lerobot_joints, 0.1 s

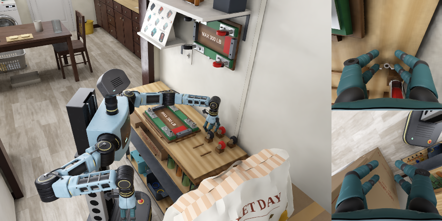R joints 82 126 -63 133 -72 101 90, 232 -450 162, 1 0 -100, -16 99 0, 33, tips 19 -25 131, 19 25 131, -19 25 131, -19 -25 131. L joints 76 33 -65 51 -110 96 59, 612 309 35, 0 0 -100, 72 69 0, 32, tips 18 24 131, 19 -24 131, -19 -25 132, -19 25 132. Torso joints 594. Base. Camera 445 -1081 1129, -8 82 -57, 99 11 1
{"right_j1.pos": 81.7, "right_j2.pos": 126.4, "right_j3.pos": -63.0, "right_j4.pos": 132.9, "right_j5.pos": -72.4, "right_j6.pos": 100.8, "right_j7.pos": 90.4, "right_grip.pos": 30, "right_thumb_x.pos": 18.9, "right_thumb_y.pos": -24.7, "right_thumb_z.pos": 131.0, "right_index_x.pos": 18.6, "right_index_y.pos": 25.0, "right_index_z.pos": 131.2, "right_middle_x.pos": -18.6, "right_middle_y.pos": 25.3, "right_middle_z.pos": 131.1, "right_ring_x.pos": -18.6, "right_ring_y.pos": -25.3, "right_ring_z.pos": 130.7, "left_j1.pos": 76.3, "left_j2.pos": 32.6, "left_j3.pos": -65.3, "left_j4.pos": 51.0, "left_j5.pos": -109.8, "left_j6.pos": 95.7, "left_j7.pos": 58.8, "left_grip.pos": 29, "left_thumb_x.pos": 18.4, "left_thumb_y.pos": 24.2, "left_thumb_z.pos": 130.9, "left_index_x.pos": 18.6, "left_index_y.pos": -24.0, "left_index_z.pos": 131.0, "left_middle_x.pos": -18.6, "left_middle_y.pos": -24.6, "left_middle_z.pos": 131.6, "left_ring_x.pos": -18.6, "left_ring_y.pos": 25.0, "left_ring_z.pos": 131.6, "t1.pos": 593.6, "forward.pos": 0.0, "left.pos": 0.0, "turn_left.pos": 0.0}

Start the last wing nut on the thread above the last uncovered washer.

{"right_j1.pos": 81.7, "right_j2.pos": 126.4, "right_j3.pos": -63.0, "right_j4.pos": 132.9, "right_j5.pos": -72.4, "right_j6.pos": 100.8, "right_j7.pos": 90.4, "right_grip.pos": 30, "right_thumb_x.pos": 18.9, "right_thumb_y.pos": -25.2, "right_thumb_z.pos": 130.9, "right_index_x.pos": 18.6, "right_index_y.pos": 25.5, "right_index_z.pos": 131.1, "right_middle_x.pos": -18.6, "right_middle_y.pos": 25.4, "right_middle_z.pos": 131.0, "right_ring_x.pos": -18.6, "right_ring_y.pos": -25.4, "right_ring_z.pos": 130.7, "left_j1.pos": 76.2, "left_j2.pos": 32.6, "left_j3.pos": -65.3, "left_j4.pos": 51.0, "left_j5.pos": -109.8, "left_j6.pos": 95.7, "left_j7.pos": 58.9, "left_grip.pos": 13, "left_thumb_x.pos": 18.4, "left_thumb_y.pos": 17.0, "left_thumb_z.pos": 128.8, "left_index_x.pos": 18.6, "left_index_y.pos": -11.7, "left_index_z.pos": 127.4, "left_middle_x.pos": -18.6, "left_middle_y.pos": -11.0, "left_middle_z.pos": 127.0, "left_ring_x.pos": -18.6, "left_ring_y.pos": 11.4, "left_ring_z.pos": 127.0, "t1.pos": 593.6, "forward.pos": -0.1, "left.pos": 0.2, "turn_left.pos": 0.0}
